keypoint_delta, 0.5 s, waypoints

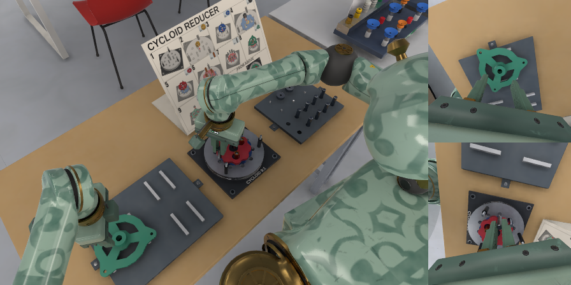R 1 653 417, 0 100 0, -92 0 40, 11. L -246 637 198, -1 100 0, -20 -1 98, 50. Base. Camera 754, -2 83 56, 100 2 0

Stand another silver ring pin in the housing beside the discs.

R499521501498500501506501497 L500500500 B500500500
